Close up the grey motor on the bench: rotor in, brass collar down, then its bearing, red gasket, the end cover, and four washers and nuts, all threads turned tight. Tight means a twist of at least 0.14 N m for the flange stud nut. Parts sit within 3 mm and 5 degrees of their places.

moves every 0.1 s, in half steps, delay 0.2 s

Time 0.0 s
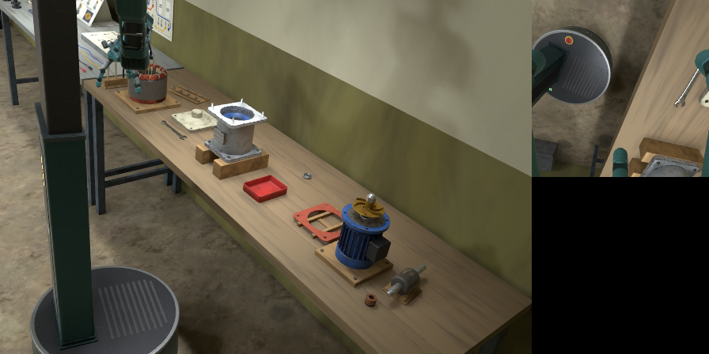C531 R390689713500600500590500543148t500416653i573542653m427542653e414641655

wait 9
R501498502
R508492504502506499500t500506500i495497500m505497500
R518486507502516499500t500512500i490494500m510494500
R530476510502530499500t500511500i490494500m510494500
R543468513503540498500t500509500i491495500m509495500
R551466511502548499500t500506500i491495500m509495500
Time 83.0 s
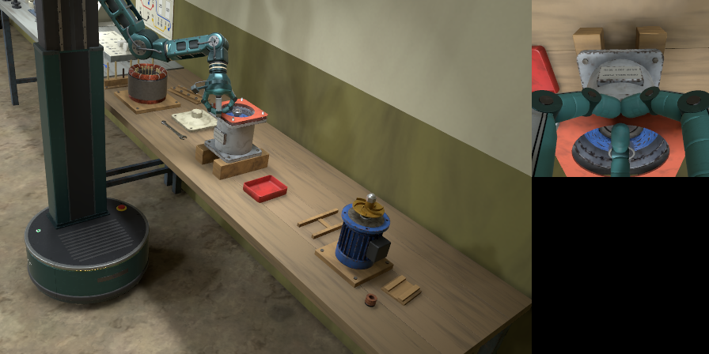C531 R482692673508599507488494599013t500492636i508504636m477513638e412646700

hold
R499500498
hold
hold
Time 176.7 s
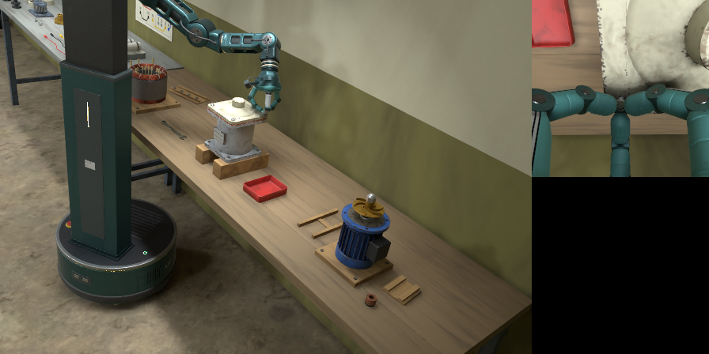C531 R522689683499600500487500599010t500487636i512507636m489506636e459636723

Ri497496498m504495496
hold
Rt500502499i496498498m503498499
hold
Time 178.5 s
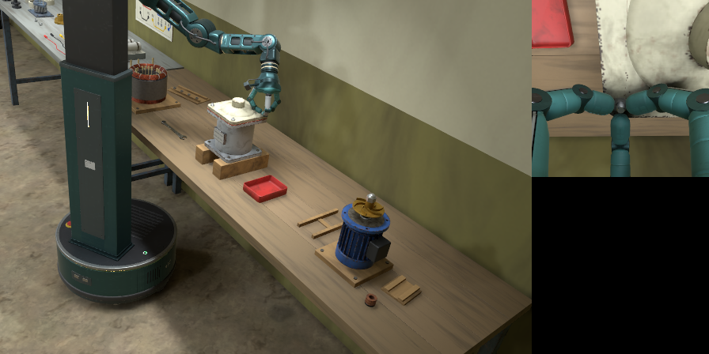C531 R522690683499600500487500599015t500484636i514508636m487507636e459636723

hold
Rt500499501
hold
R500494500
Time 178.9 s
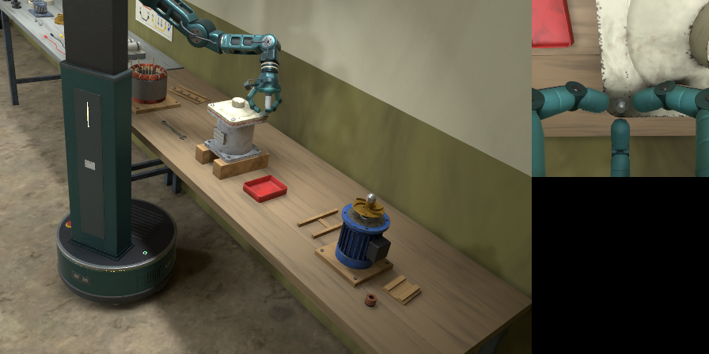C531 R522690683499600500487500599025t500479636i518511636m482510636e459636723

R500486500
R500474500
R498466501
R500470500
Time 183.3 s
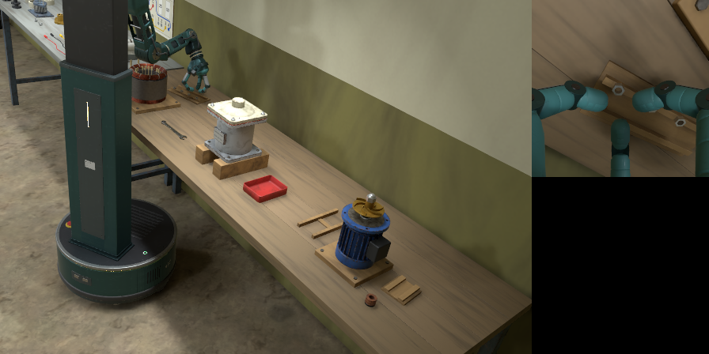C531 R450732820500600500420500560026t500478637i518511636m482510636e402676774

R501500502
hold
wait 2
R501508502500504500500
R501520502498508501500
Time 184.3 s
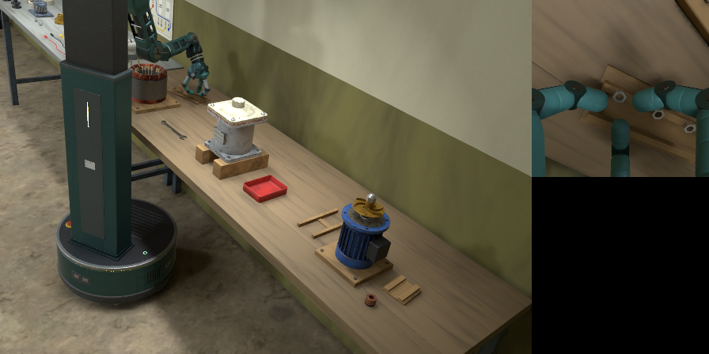C531 R450738821499600500424500564026t500478637i518511636m482510636e403675776

R500510500
hold
hold
hold
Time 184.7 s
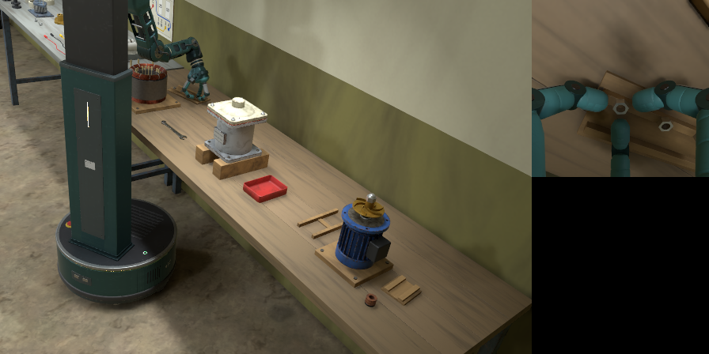C531 R451742821500600500425500566026t500478637i518511636m482510636e404675777

Rt500504500i498499500m502499500
Rt500506500i496498500m504497500
hold
Rt500504500i496498500m504497500
Rt500504500i496498500m504497500
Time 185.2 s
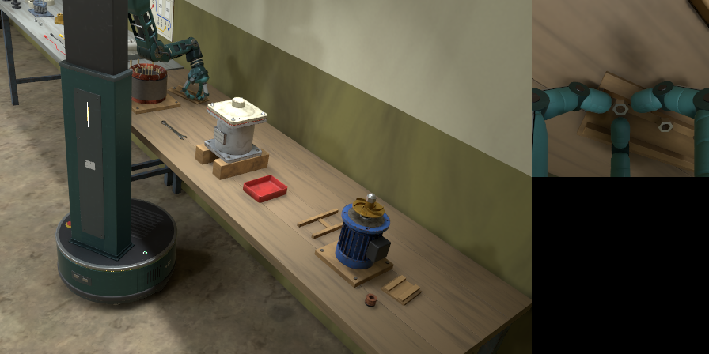C531 R451742821500600500425500566020t500483637i516509636m484509637e404675777

Rt500504500i496498500m504497500
Rt500504500i496498500m505497500
Rt500505500i496498500m505497500
Rt500501498i498499498m502499498
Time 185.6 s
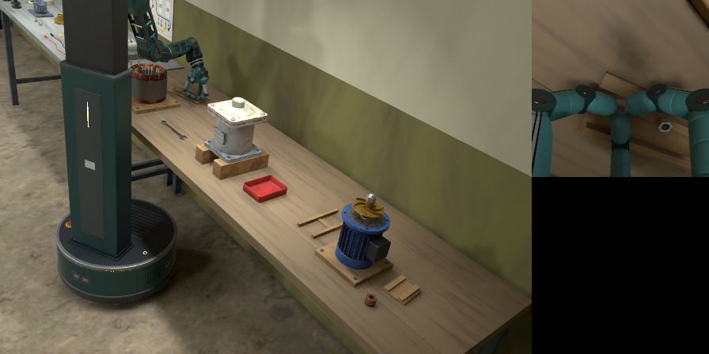C531 R451742821500600500425500566010t500487637i512507636m489506637e404675777

Rt500503497i495497496m505497496
Rm505497495
hold
Rt500503498
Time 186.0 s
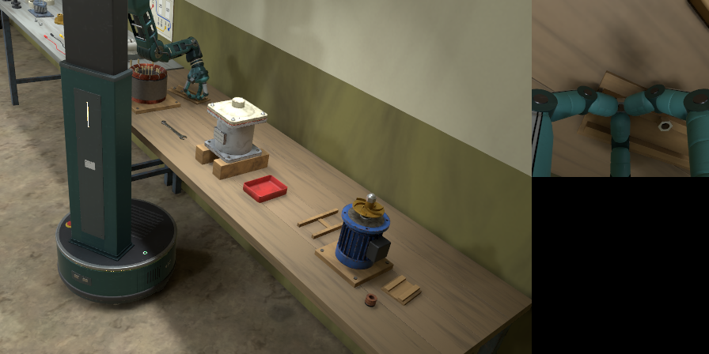C531 R451741821500600500425500566008t500488636i511507636m490506637e404675777

Rt500504497i494497496m506497495
hold
Rt500505497i493496495m507496495
R500496500
R500488500t500506496i492495494m508495494
R500476500
R500470500
R500468500
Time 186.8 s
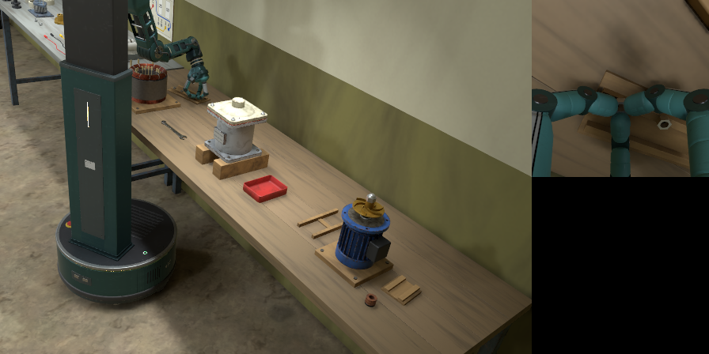C531 R450740821500600500425500566008t500488636i511507636m490506636e404675776

R500472500
R500484500
hold
hold
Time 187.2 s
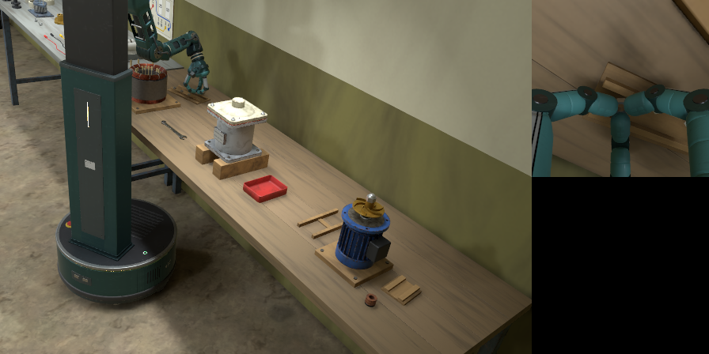C531 R450734821500600500425500566008t500488636i511507636m490506636e404675776

hold
R500492500e501490502
R500478500e501476502
R501462502e501462502
R500450500e501456502
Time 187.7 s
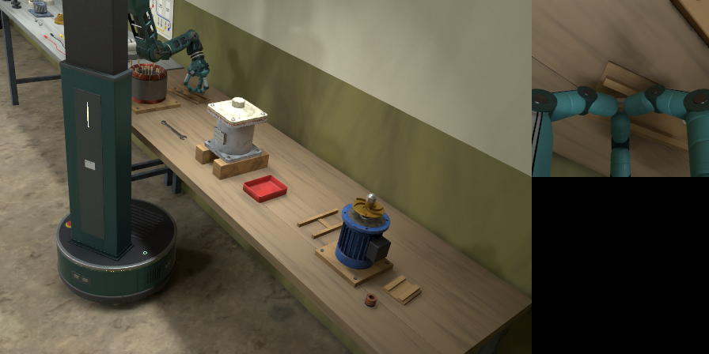C531 R450733821500600500425500566008t500488636i511507636m490506636e404674776

R500442500e501456502
R500450500e500458500
R500460500e501458502
R500462500e500458500
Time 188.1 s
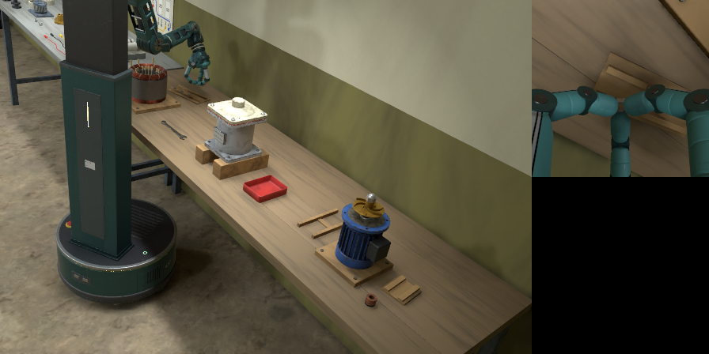C531 R450722821500600500425500566008t500488636i511507636m490506636e404666776

R500458500e500458500
R500458500e500458500
R500462500e500458500
R500472500e500458500
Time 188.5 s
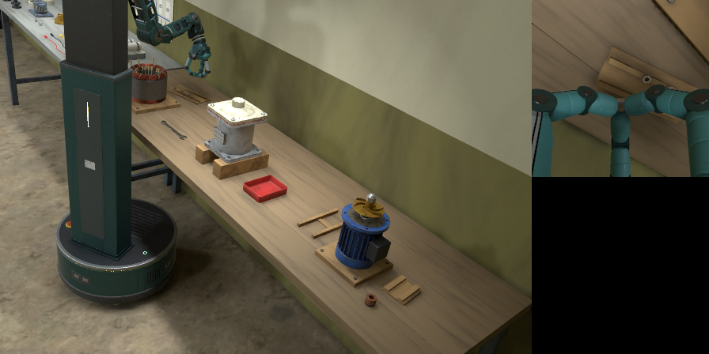C531 R451713821500600500425500566008t500488636i511507636m490506636e404656776

R500484500e500472500
hold
hold
hold
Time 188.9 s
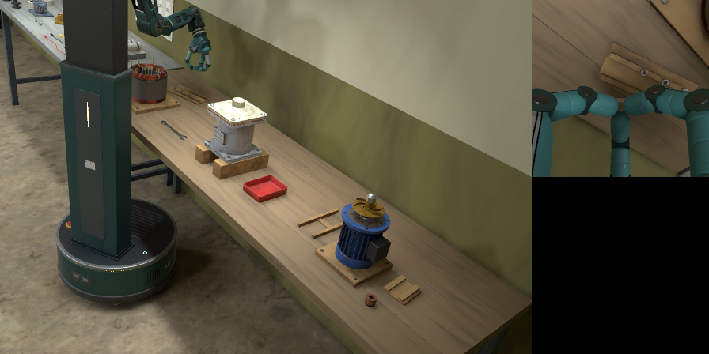C531 R451707821500600500425500566008t500488636i511507636m490506636e404648776

hold
R510494493
R521486484500502503500
R538478468501502504500
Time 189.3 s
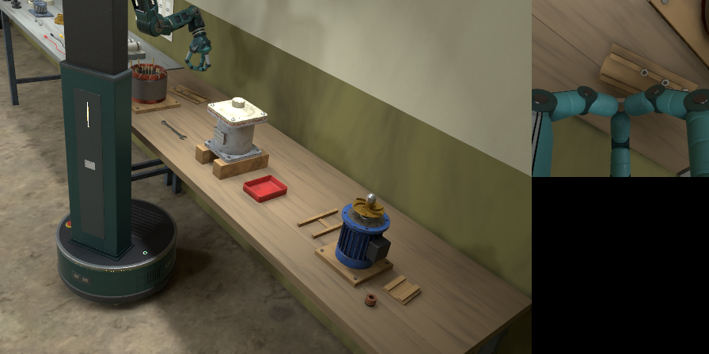C531 R451707821500600500425500566008t500488636i511507636m490506636e404648776

R555472450
R562472432501502502500
R560474421
R557478413499502498500
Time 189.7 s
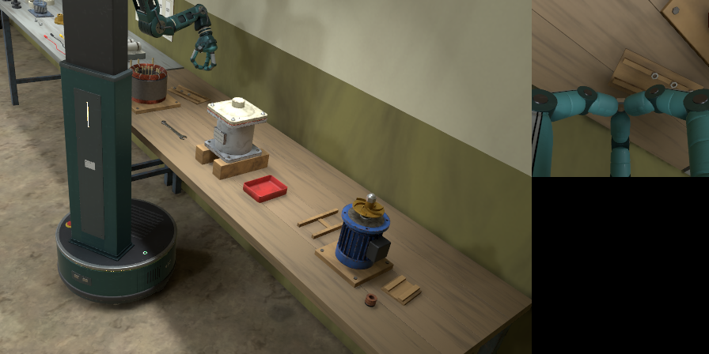C531 R458703814498600501425498567008t500488636i511507636m490506636e406648774

R552480410498504497500i491494493m509495493
R548480408498504497500t500507495i490493491m510494491
R544480406496504498500t500508495i488493491m511493491
R541480405496504498500
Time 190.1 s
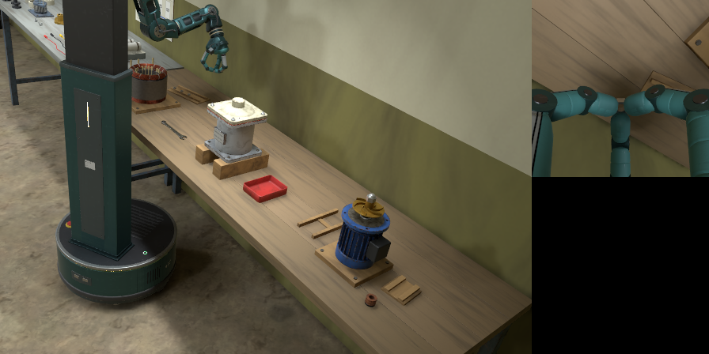C531 R471698796498600501427498568008t500488636i511506636m490506636e409650766

R539478407t500506496i490494492m510494492
R540476404497502500500i491494493m509495493
R540474404t500505497i492495494m508495494
R539472407500502500500i492495493
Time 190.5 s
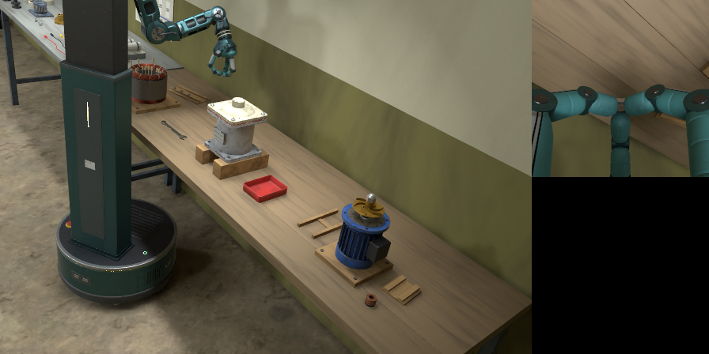C531 R480693776499600499429499570008t500488636i511506636m490506636e411650760

R539472407501500502500i492494493
R541472405501498502500
R541470405503496500500
R538472405503494500500
